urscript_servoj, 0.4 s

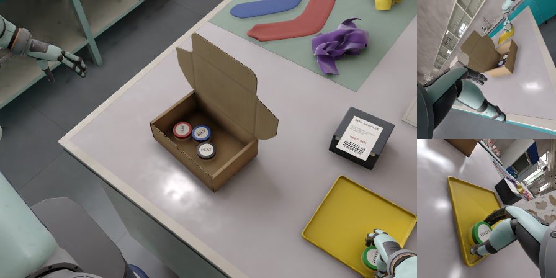R joints 55 68 -53 45 145 -71 -52, 568 -488 25, 2 3 -100, 71 70 4, 56, tips 13 4 105, 18 71 105, 4 73 106. L joints 49 128 -58 135 164 -26 -55, 358 319 193, 14 -14 -98, -69 69 -20, 78, tips 13 6 105, 17 -85 105, 4 -84 105. Torso joints 249. Base. Camera 140 -480 924, 37 44 -82, 71 -70 -6
servoj([0.9520, 1.1856, -0.9180, 0.7939, 2.5314, -1.2475, -0.9087]) # right
rq_move(79) # right
set_thumb([0.013, 0.004, 0.105]) # right
set_index([0.018, 0.071, 0.105]) # right
set_middle([0.004, 0.073, 0.106]) # right
servoj([0.8499, 2.2394, -1.0130, 2.3494, 2.8591, -0.4485, -0.9638]) # left
rq_move(10) # left
set_thumb([0.013, 0.006, 0.105]) # left
set_index([0.017, -0.085, 0.105]) # left
set_middle([0.004, -0.084, 0.105]) # left
set_torso([0.249])
set_base([0.000, 0.000, 0.0000])

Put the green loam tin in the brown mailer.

servoj([0.9481, 1.1774, -0.9171, 0.7877, 2.5255, -1.2397, -0.9175]) # right
rq_move(119) # right
set_thumb([0.013, 0.008, 0.105]) # right
set_index([0.018, 0.065, 0.105]) # right
set_middle([0.004, 0.064, 0.106]) # right
set_base([0.000, 0.000, 0.0001])
